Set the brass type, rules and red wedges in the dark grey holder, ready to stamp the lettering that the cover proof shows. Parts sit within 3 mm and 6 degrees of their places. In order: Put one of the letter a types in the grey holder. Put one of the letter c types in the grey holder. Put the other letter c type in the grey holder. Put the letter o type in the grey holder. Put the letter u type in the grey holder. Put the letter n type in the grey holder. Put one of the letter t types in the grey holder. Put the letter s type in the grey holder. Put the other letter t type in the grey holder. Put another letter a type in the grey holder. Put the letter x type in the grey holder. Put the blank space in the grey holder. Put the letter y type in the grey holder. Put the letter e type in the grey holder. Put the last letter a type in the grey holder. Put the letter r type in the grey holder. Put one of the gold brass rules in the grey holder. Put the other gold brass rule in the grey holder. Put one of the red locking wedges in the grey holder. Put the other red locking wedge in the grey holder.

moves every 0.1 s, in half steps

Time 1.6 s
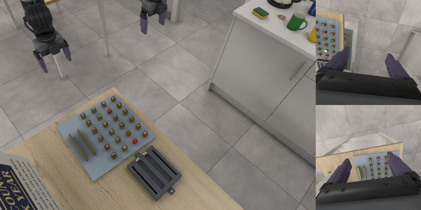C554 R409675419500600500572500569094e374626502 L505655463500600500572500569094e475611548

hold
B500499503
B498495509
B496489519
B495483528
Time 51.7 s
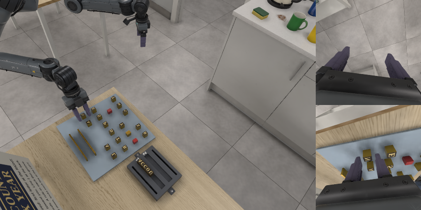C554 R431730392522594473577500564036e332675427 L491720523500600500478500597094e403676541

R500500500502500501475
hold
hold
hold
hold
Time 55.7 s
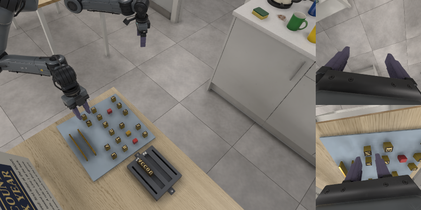C554 R432724391519597482569500573036e341681427 L491720523500600500478500597094e403676541

R505528497
R504528499501504498500
R502520501
R500512500500502500500
R499504498
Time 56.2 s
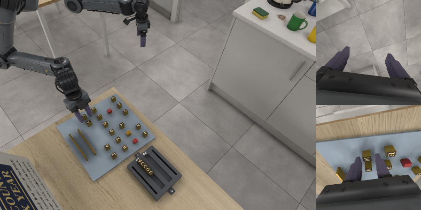C554 R433730391519597482570500571036e345683437 L491720523500600500478500597094e403676541

hold
R500500500500500500475
hold
hold
hold
hold
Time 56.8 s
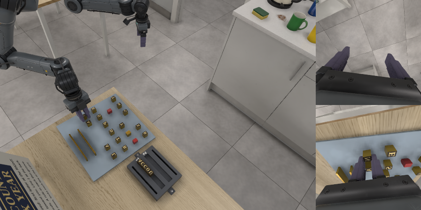C554 R433730391519597482570500571019e345683437 L491720523500600500478500597094e403676541

hold
R500496500
R501484498
R504470495
R514456488
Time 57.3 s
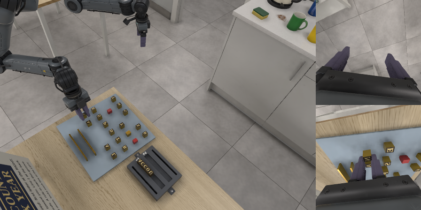C554 R434726390519597482571500571019e343682430 L491720523500600500478500597094e403676541

R528448475502500499500
R551454457
R569468444502502499500e584528450
R578484436e597528463
R579494432501500498500e603524479
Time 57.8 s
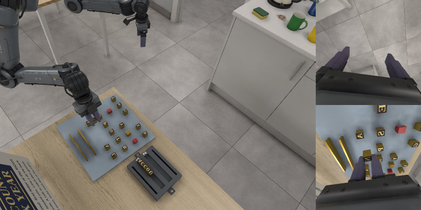C554 R450717376519597483571498570019e360687415 L491720523500600500478500597094e403677541

R577498433
R577498432501500498500
R579500432
R579500432501502498500
R577498432
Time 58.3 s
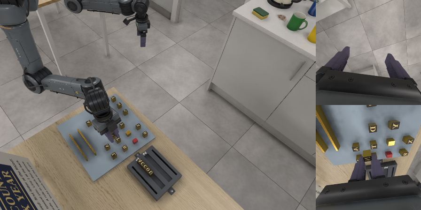C554 R470717360520597485571496570019e389689411 L491720523500600500478500597094e402677541

R577498432499500498500
R579500432499500496500
R579500434
R579498434501500498500
R577498432
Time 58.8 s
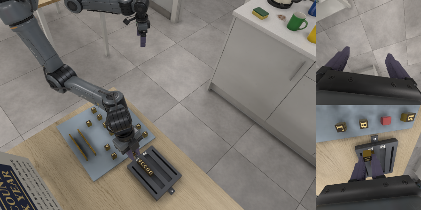C554 R494717340522597486571493570019e416681406 L491720523500600500478500597094e402677541

R578498430
R577500432499502498500
R576500435
R567502443499500498500
R540520464501500498500
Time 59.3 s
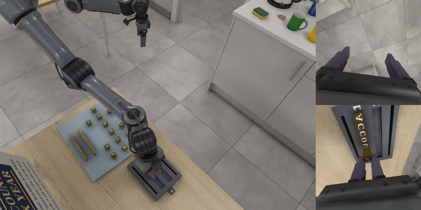C554 R513717323523596487572492569019e438661395 L491720523500600500478500597094e402677541

R514540488501500498500
R500540500
R498524501
hold
R501502498
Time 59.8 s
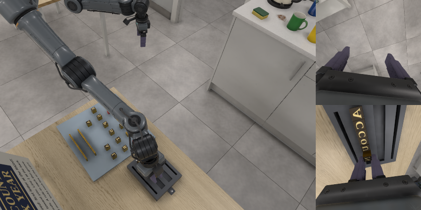C554 R514724322524596487572491569019e440658393 L491720523500600500478500597094e403676541

hold
hold
hold
R500504500
R500508500
R496508499
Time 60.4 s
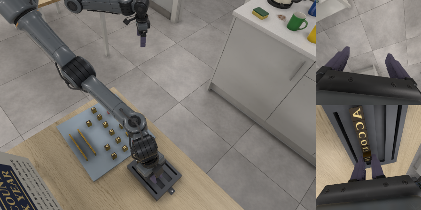C554 R514725322524596487572492569019e440657393 L491720523500600500478500597094e403676541

R494506498
R498508501497500503500
R499510502493500508500
R497512503493500508500
R499508504494500506500
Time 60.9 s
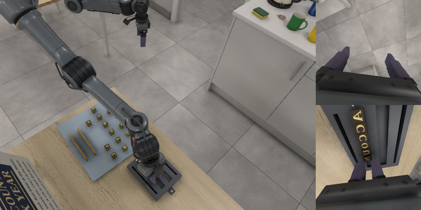C554 R513727323520597484572497569019e440657393 L491720523500600500478500597094e403676541

R499506504494500505500
hold
R500500500500500500500
hold
R500502500500500500510
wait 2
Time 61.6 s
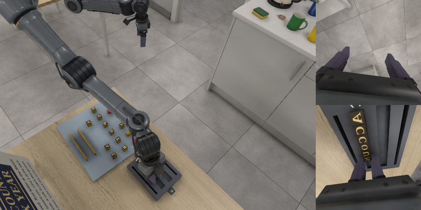C554 R513728323518597481572500569019e440658393 L491720523500600500478500597094e403676541

hold
hold
R500500500
hold
R500488500
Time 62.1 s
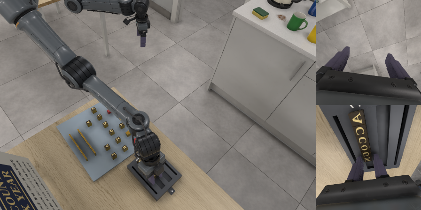C554 R513728323518597481572500569029e440658393 L491720523500600500478500597094e403676541

R499474502
R488468513499502498500
R470470531495504496500
R448484553495504496500
R436494566495502494507
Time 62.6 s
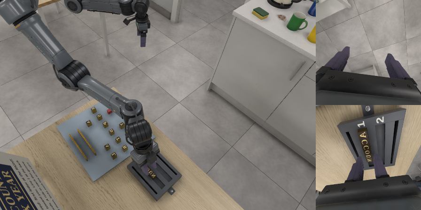C554 R505721331521595478574500568029e431670401 L491720523500600500478500597094e403676541

R432498571495502494500
R430500571495504496500
R430502571495504496500
R433502569495504496500
R433502569495504496500
